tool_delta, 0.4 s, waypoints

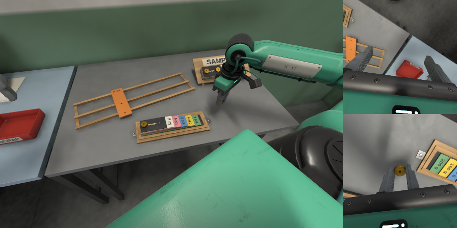R 200 429 426, 1 100 0, -72 1 -70, 24. L -355 194 177, 0 100 0, -83 0 -56, 110. Base. Camera 513, 0 77 64, 100 0 0

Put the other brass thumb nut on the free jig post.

R441622498499499451477 L500500500500500500500
